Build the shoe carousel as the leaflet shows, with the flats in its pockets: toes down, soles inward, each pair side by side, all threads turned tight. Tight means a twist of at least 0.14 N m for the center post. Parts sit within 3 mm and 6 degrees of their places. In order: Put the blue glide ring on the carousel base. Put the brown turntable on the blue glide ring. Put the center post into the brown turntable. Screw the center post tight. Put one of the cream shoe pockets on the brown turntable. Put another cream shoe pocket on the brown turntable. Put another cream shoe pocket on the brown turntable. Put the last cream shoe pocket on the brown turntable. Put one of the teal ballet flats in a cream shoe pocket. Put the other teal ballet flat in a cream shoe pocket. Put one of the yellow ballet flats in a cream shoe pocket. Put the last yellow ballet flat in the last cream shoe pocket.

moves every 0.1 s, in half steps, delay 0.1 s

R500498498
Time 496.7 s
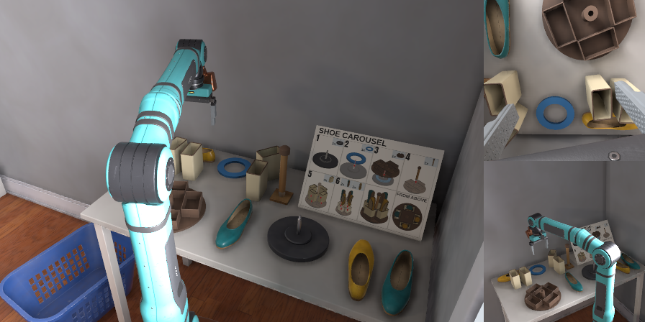C532 R462651555500600500402500520110

E506510
E521533
E538558
E546571
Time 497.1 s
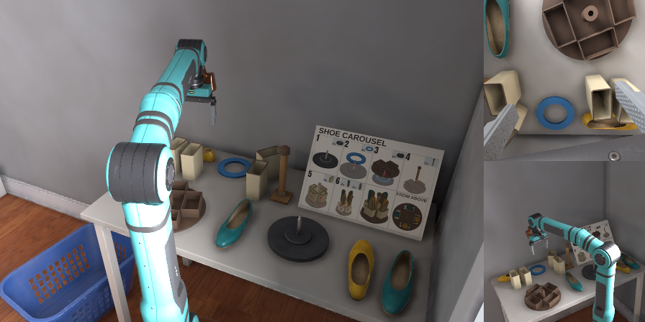C532 R462651555500600500402500520110

E540561
hold
hold
hold
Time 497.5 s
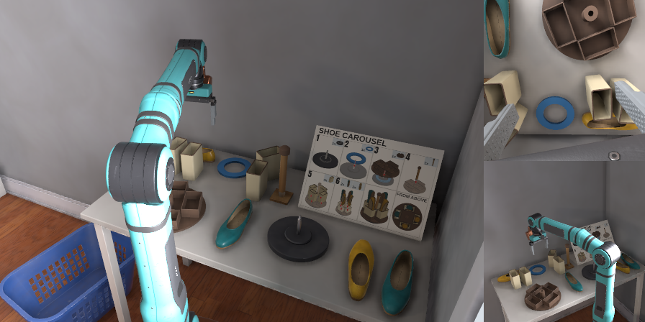C532 R462651555500600500402500520110

hold
hold
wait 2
R502474498504502499500
R503448493505502497500
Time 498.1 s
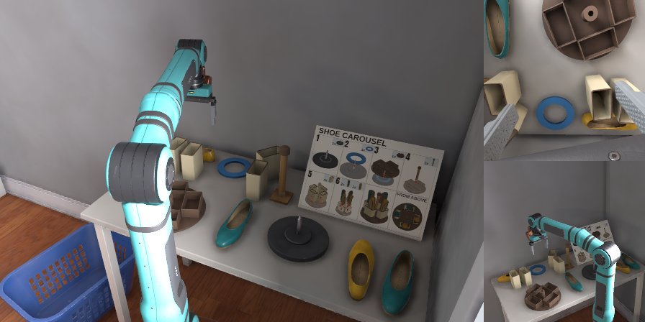C532 R462651555500600500402500520110

R511412482511504494500
R519394463517506492500
R533392434523510491500
R546404404528512488500
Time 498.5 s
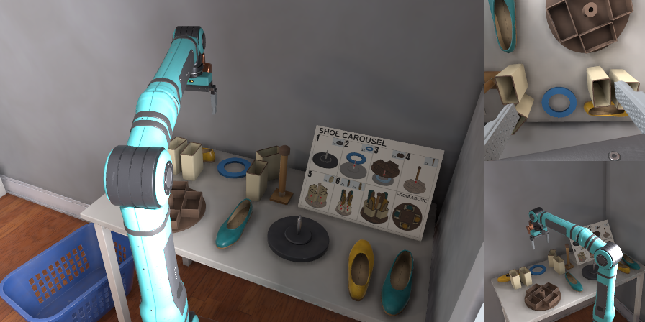C532 R464638552503600507402502522110

R558420381530512487500
R563434370533512485500
R566442365534514486500
R566446365536514487500
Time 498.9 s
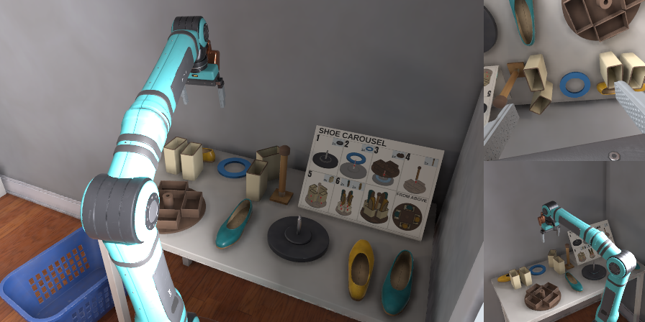C532 R473625533511597523404504529110

R566448365536514486500
R565448370534514488500
R557452383530512489500
R550458397524510490500
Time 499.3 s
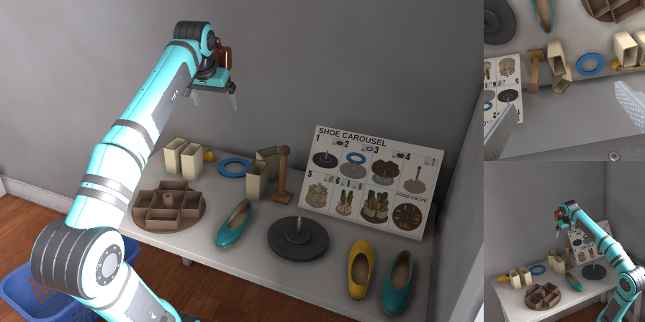C532 R484617511519589541407503537110

R545464410520508492500
R540468420517506493500
R536470427515506495500
R534474434514504496500
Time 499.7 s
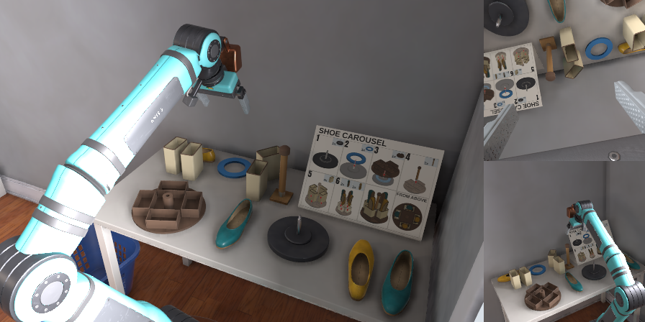C532 R491611496524583550409501542110

R531476439512504497500
R531478444509504496500
R526482452507504497500
R520486464
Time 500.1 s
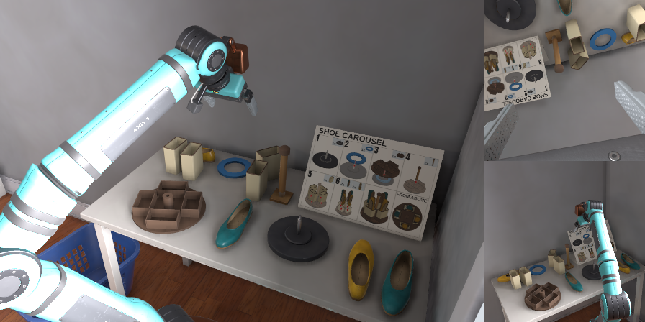C532 R496607486527579556410500543110

R514492478502502499500
hold
hold
hold
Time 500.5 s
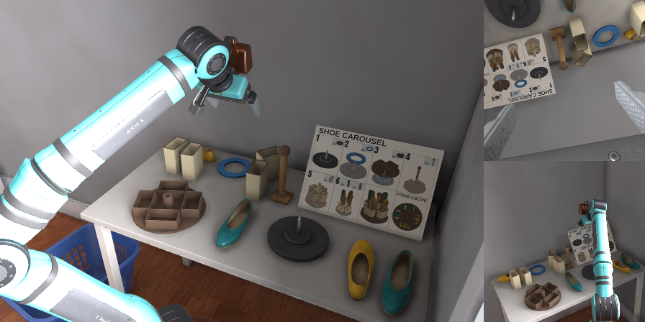C532 R498605482528578557410500544110

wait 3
R504498498
hold
hold
R504500500
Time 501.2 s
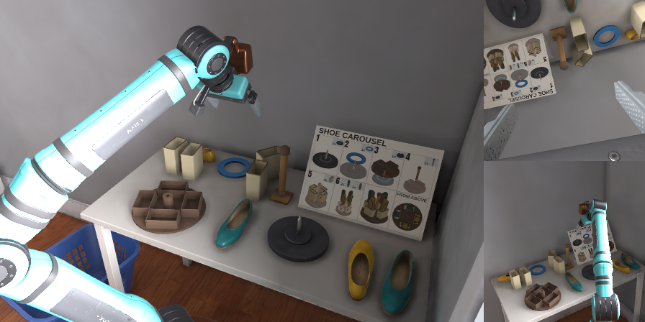C532 R498605482528578556410500544110

hold
hold
hold
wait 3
R499514516500498500460
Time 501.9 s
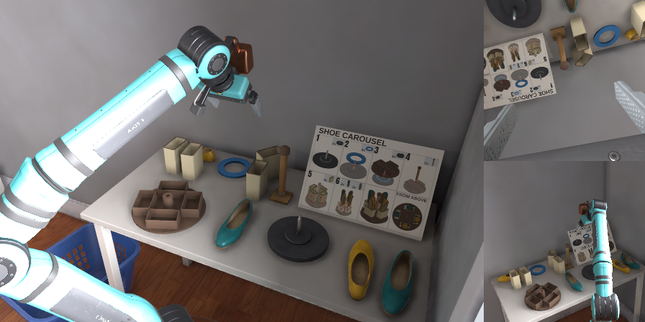C532 R498605482528578556410500544110

R498534537500496500460
R495560563500490500460
R494580583500488500472
R491596602501484502500
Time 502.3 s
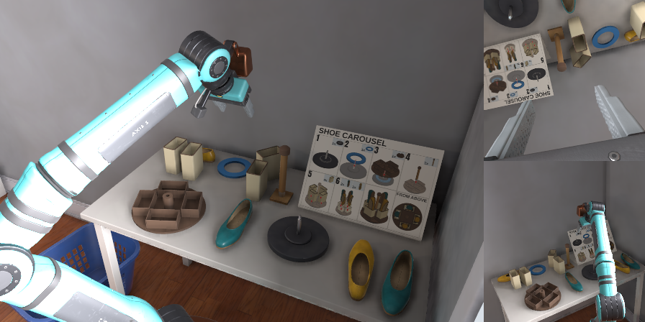C532 R498610487527578557410500543059

R487606613501480502500
R485612619501478502500
R483614621500476500500
R483614621500476500500
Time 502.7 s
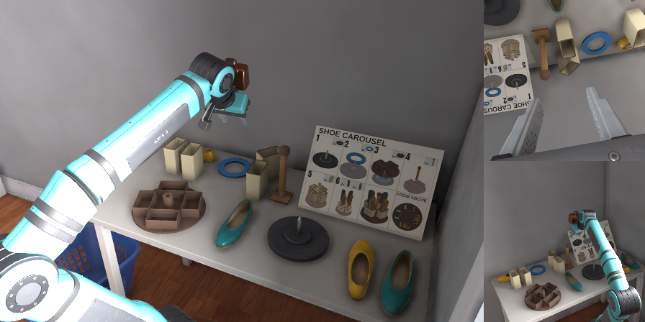C532 R496626504521578559406500533050

R482614621500474500500
R481612624501472502500
R479610625500472502500
R476608625500472502500
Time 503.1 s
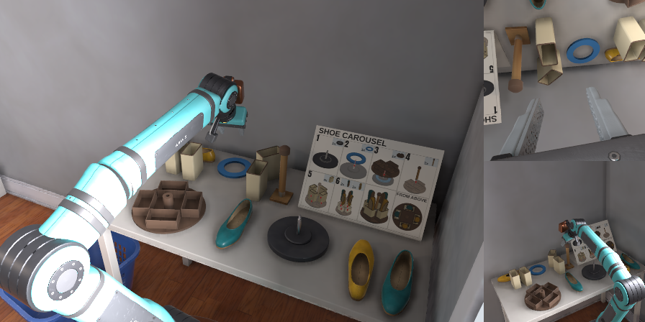C532 R493645525513579561402501520050

R476606627500472500500
R475604628500472500500
R476602628500472500500
R477602629500472502500
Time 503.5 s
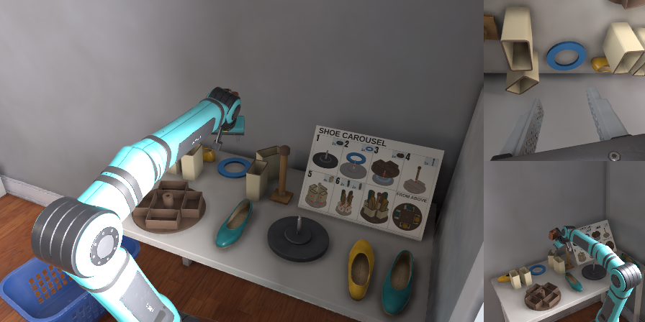C532 R489663546503579561400501504050

R476602628500474502500
R477602629500474502500
R478602627500476500500
R478604624500476500500
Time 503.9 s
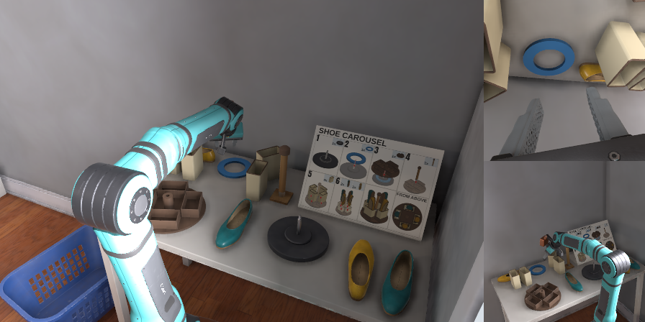C532 R485680567493580560401500489050

R480608622500480500500
R480608610502482500500
R484604593502484500500
R490588561
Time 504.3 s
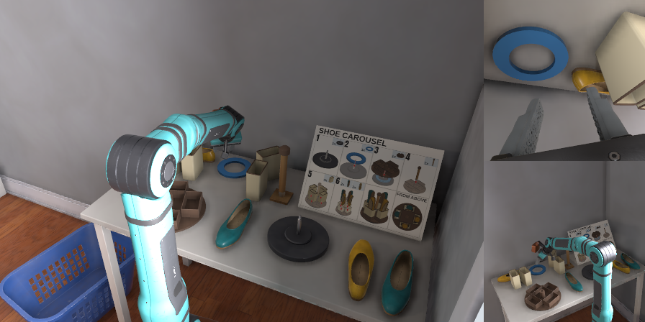C532 R482698587486580558403500477050

R495570534
R499542512500498500500
R499520502
hold
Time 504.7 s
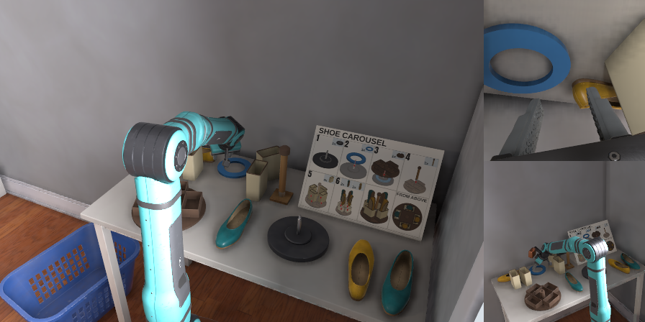C532 R481711595483580558404500472050

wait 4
R498496499
hold
R496496499
hold
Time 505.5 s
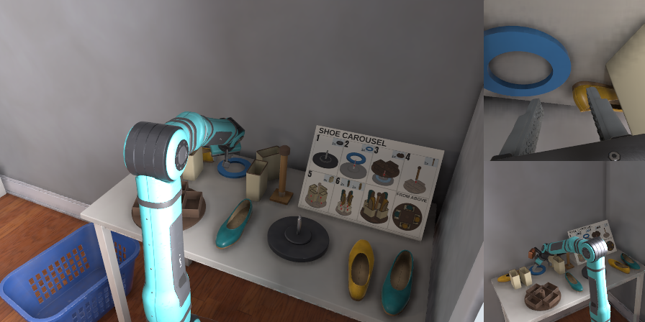C532 R480711596483580558404500472050

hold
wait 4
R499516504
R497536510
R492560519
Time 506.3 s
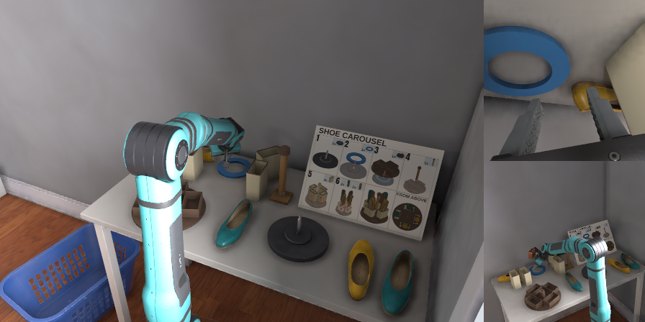C532 R480712596483580558404500472050

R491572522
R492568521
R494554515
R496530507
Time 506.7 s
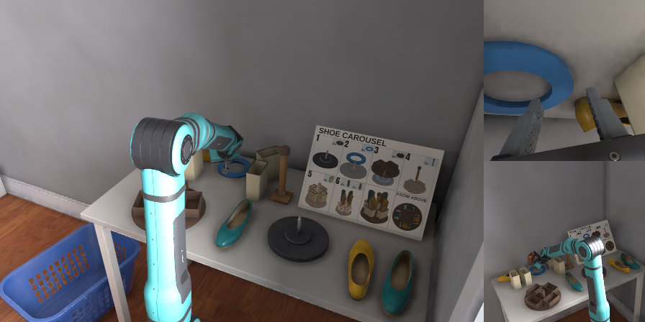C532 R479723599483580558404500472050

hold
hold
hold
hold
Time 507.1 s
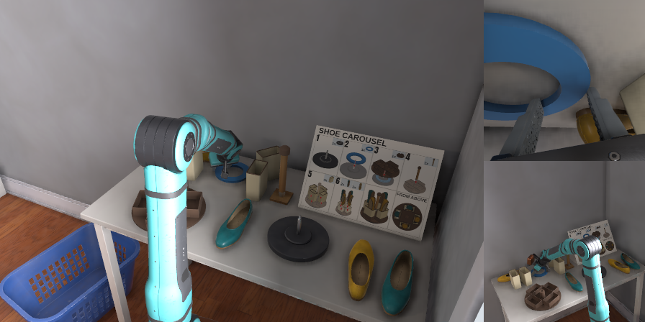C532 R479727600483580558404500472050

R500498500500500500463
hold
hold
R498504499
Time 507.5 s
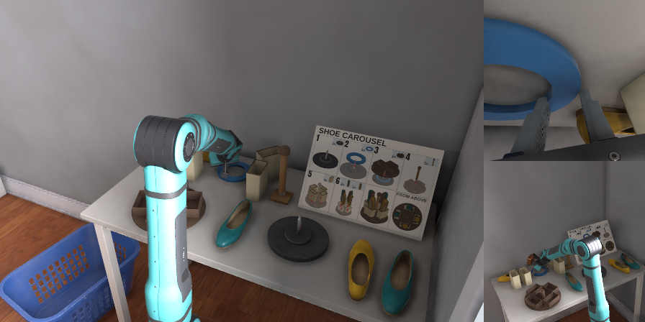C532 R479726600483580558404500472027

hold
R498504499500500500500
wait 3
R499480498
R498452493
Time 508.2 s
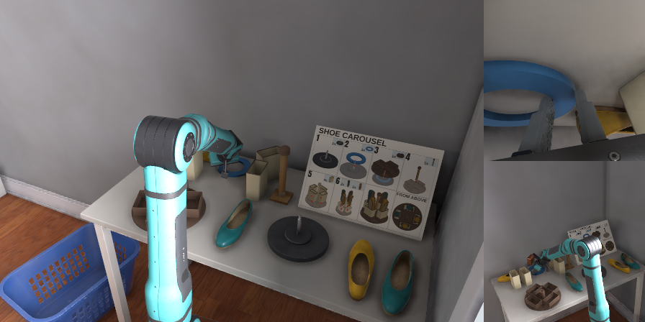C532 R479726600483580558404500472025

R490414476500504500500
R485384452500508500500
R481372428502512501500
R484368408500512500500
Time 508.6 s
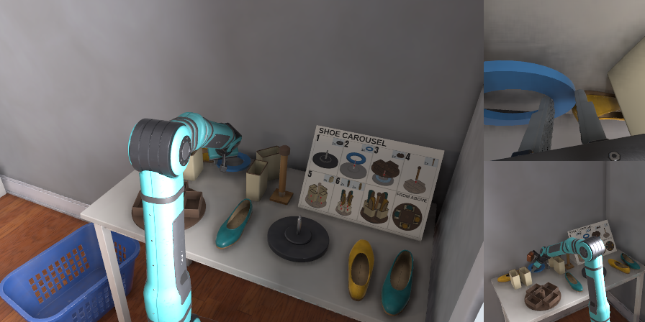C532 R478716597484580558404500474025

R494378391500514500500
R508390377500516500500
R531412365500518498500
R549432361500518498500
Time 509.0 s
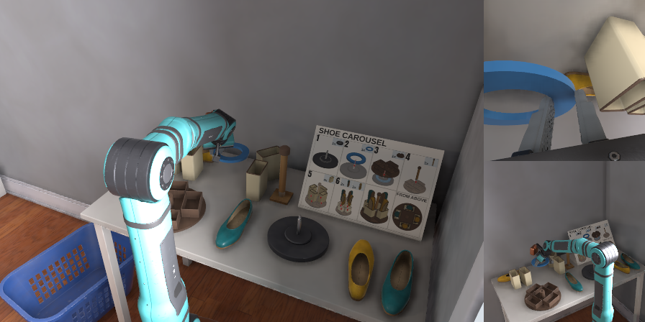C532 R476695581488580559402499481024

R569454359500518498500
R584472360500518500500
R596486362498518500500
R604496364498520500500
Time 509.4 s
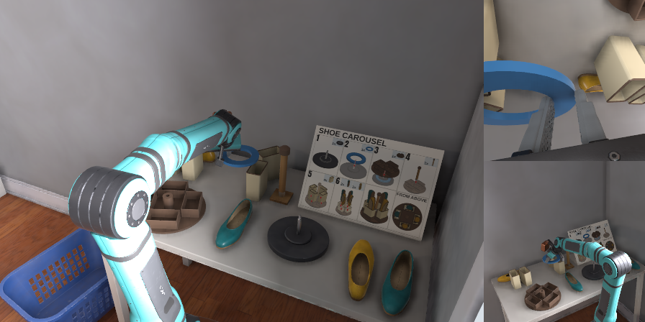C532 R486686558494579561400500491024

R608502368498520498500
R609508370498520498500
R607508371498518498500
R605510372498516498500
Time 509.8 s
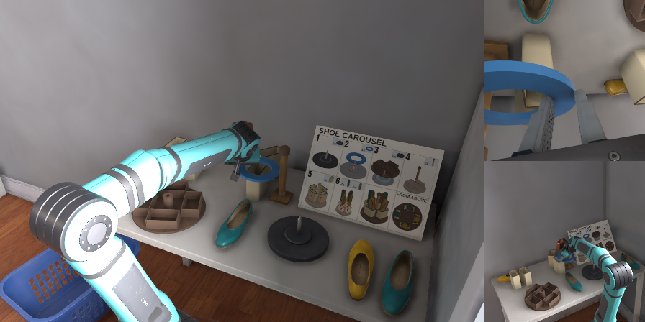C532 R503686537500579561400499502024

R604510375500516498500
R602514379500514498500
R596522385498514498500
R587530394498512498500
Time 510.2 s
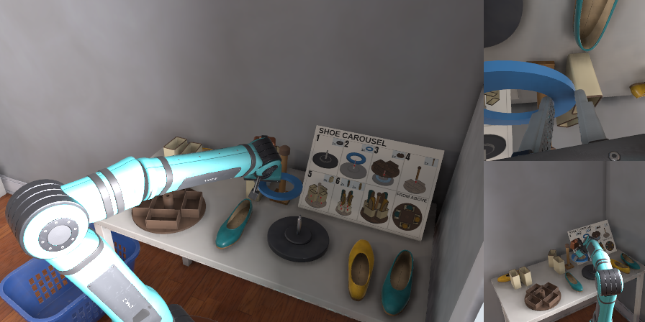C532 R520688516506579561401499511024

R566552417
R543576445
R522600472
R510616488500502498500
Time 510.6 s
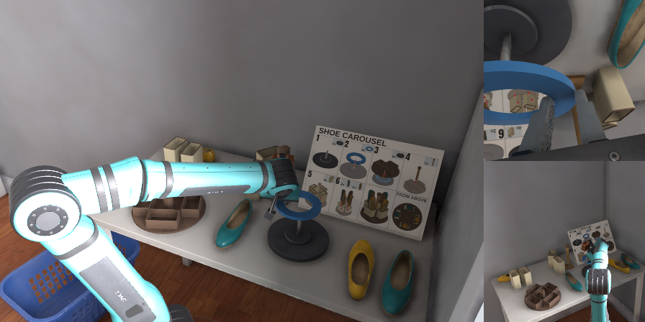C532 R531695502509579560401499516024

R505608495
R502586498
R500554498
hold
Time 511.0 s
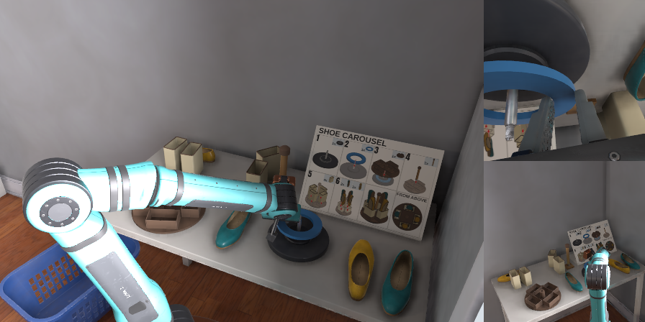C532 R533713501510579560401500517025

hold
R500500498
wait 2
R499498496
R499498492500500502500
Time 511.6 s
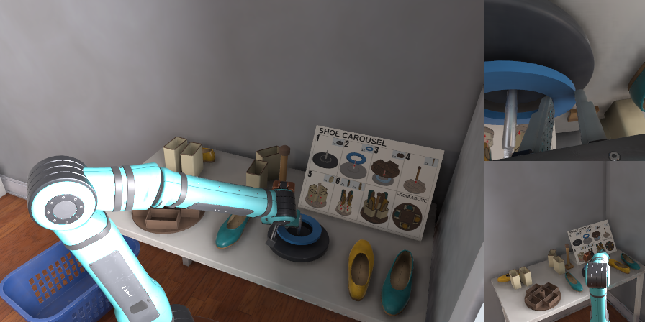C532 R533716501510579560401500517025

R498498488503500504500
R500500486503500506500
R500502488
R499506492
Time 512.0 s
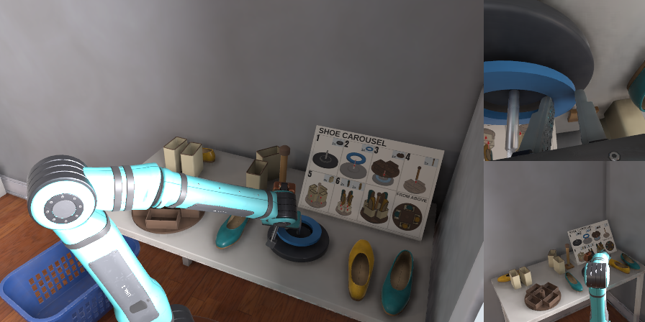C532 R533716499509579561401498517025

R499508494
R499510496
R500510498
R500510498
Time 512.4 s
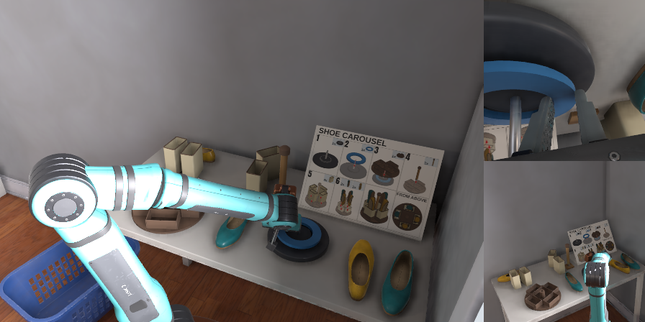C532 R532718498508579561401497517025

R500506498
hold
R500500498
hold
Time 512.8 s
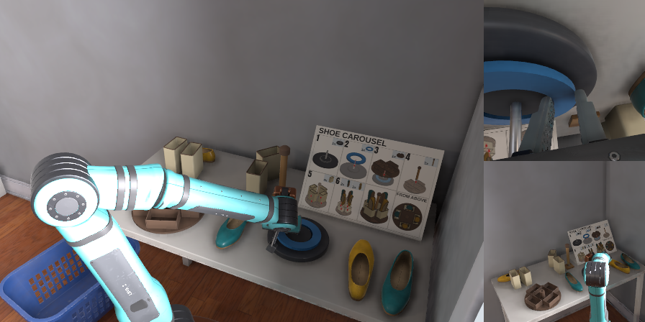C532 R533720498508579561401497517025

hold
hold
R500498498500500502512
hold
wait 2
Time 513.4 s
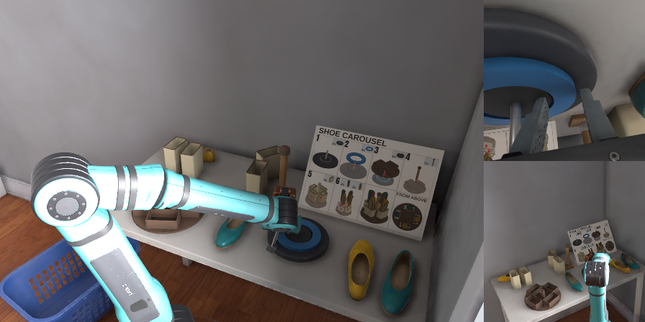C532 R533720498508579561401497517037

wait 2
R500476498
R496454501
R483432505502494500500
R460428513502486500500
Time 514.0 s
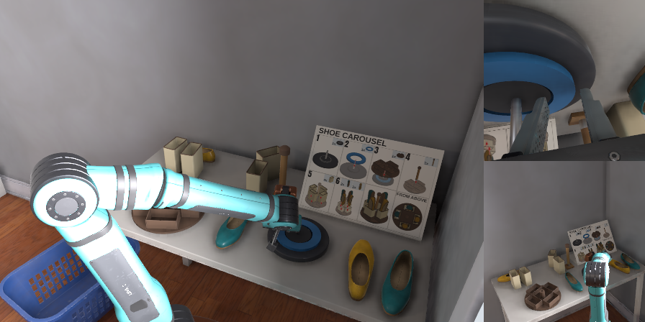C532 R533717499508579561401496517037

R426432528502474500500
R393442541502466498500
R367456550502456498500
R355468554502450500500
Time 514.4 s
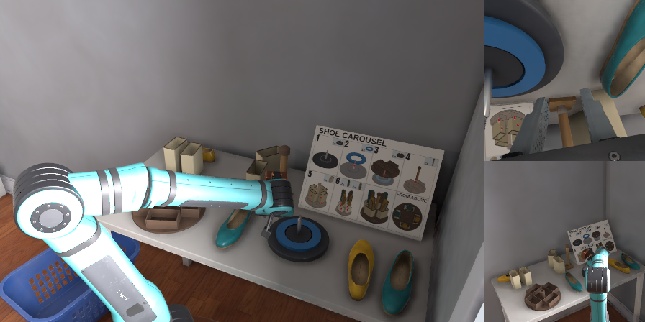C532 R523706503501579562400497505037

R348482557502444500500
R347492559502442500500
R345494557504440501500
R344492557504438501500
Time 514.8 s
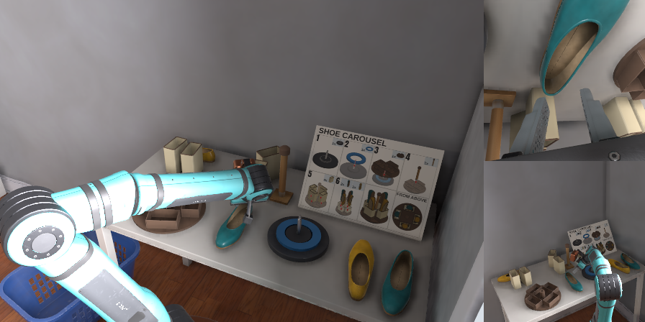C532 R499702512484578560403499477037

R346490557503438503500
R347488557503438503500
R347490556504440502500
R349492556503444502500
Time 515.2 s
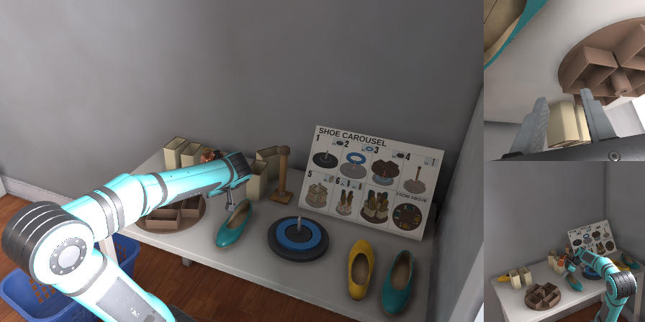C532 R474701522465578552416499445037

R350496556503448502500
R357502553503454503500
R376512546503462503500
R400522536503470503500
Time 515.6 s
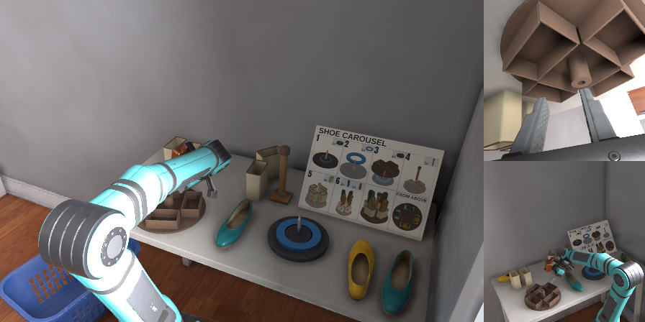C532 R449701531452578540436500423037

R437532522502480503500
R466536511
R488528503
hold
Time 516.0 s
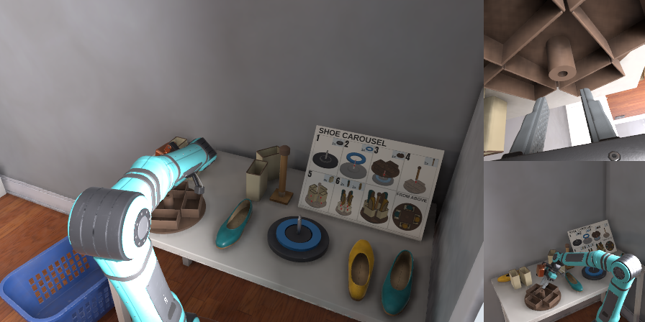C532 R437705536446577534447500415037

hold
hold
hold
R494516501500500500523
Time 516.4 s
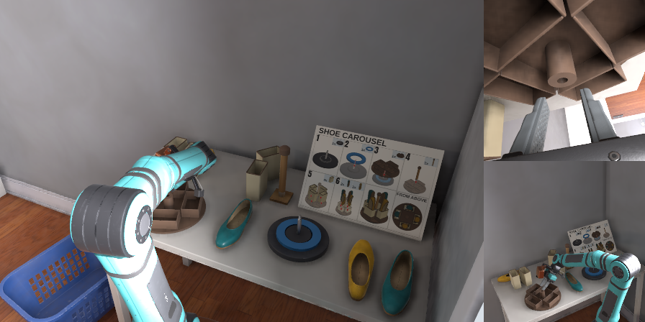C532 R436707536445577534448500415037

R487536506
R479560511
R474572511
R476566510
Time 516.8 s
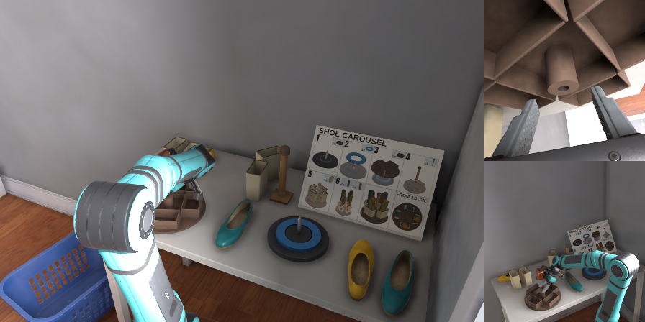C532 R434712537445577534448500415060

R481552507
R489530505
hold
hold
